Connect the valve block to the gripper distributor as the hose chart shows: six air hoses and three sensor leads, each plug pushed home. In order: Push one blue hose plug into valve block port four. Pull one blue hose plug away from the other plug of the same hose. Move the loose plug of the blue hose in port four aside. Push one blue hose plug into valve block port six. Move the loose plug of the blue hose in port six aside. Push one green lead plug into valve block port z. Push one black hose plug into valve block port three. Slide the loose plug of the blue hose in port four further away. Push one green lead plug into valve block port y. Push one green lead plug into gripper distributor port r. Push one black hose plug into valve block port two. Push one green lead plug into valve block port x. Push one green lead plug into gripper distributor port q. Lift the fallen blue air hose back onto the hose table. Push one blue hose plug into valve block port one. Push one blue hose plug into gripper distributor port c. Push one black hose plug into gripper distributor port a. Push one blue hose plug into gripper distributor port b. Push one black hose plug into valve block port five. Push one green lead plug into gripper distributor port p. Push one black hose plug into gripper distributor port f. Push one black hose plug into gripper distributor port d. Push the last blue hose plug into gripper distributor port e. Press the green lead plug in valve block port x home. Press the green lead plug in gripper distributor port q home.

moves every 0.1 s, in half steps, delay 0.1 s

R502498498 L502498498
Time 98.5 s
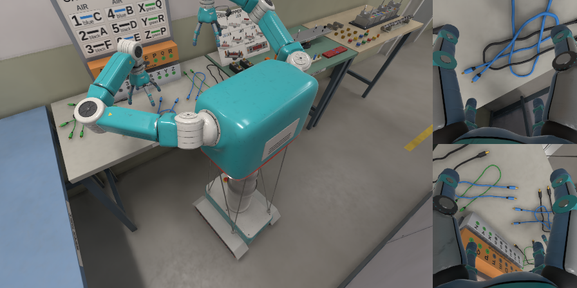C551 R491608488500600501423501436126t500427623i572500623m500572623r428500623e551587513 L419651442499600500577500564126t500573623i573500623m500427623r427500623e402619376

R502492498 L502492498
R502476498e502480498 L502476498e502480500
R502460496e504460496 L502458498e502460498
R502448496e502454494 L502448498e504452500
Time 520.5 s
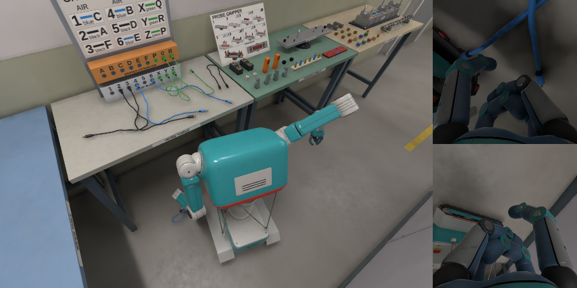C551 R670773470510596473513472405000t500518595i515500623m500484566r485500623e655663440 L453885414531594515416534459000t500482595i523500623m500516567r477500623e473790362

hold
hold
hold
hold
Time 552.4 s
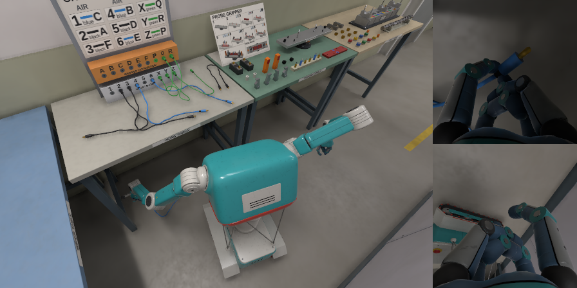C551 R678773447510596473513472405000t500518595i515500623m500484567r485500623e662663419 L357860412475597506406474523000t500482595i516500625m500516567r503500614e419775370

B482500498
L500498500
hold
hold
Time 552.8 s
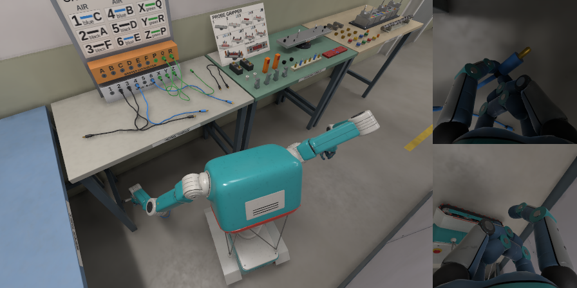C551 R680773440510596473513472405000t500518595i515500623m500484567r485500623e665663410 L359860406475597506406474524000t500482595i516500625m500516567r503500614e422775361

hold
hold
hold
L513494491 B500500500
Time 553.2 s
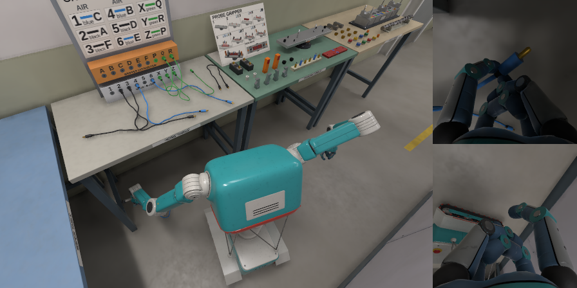C551 R680773440510596473513472405000t500518595i515500623m500484567r485500623e665663410 L359860406475597506406474524000t500482595i516500625m500516567r503500614e422775361

L527488480
L544484467500502498500
L557482459
L563480455500502498500
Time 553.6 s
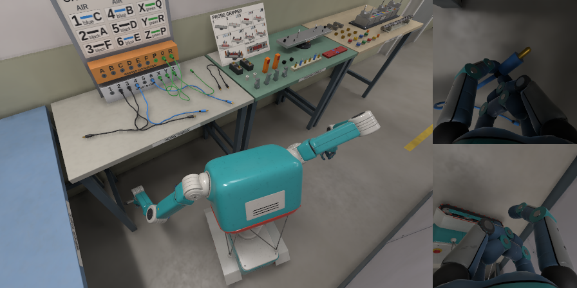C551 R680773440510596473513472405000t500518595i515500623m500484566r485500623e665663410 L366858401476597506406475525000t500482595i516500625m500516567r503500614e424776352

L563478455500504498500
L563478453
L565478453500502498500
L565478455500504498500e535492433
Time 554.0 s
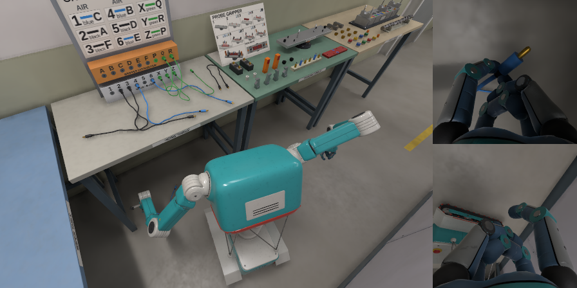C551 R680773440510596473513472405000t500518595i515500623m500484567r485500623e665663410 L382853390477597506407476527000t500482595i516500625m500516567r503500614e431774330

L565476457500506498500
L565474457500506498500
L563470459500506498500
L563470461500508498500
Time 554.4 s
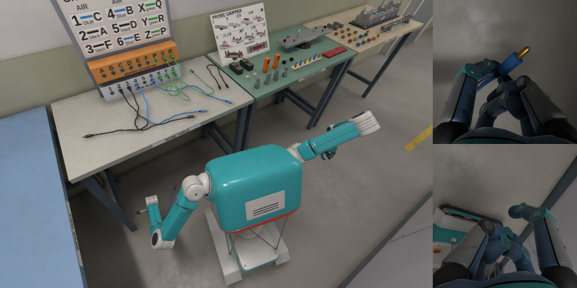C551 R680773440510596473513472405000t500518595i515500623m500484567r485500623e665663410 L397848381478597507408477532000t500482595i516500625m500516567r503500614e439770316

L563466461500510498500
L565464463500510498500
L565464465500512498500
L562464467500512498500
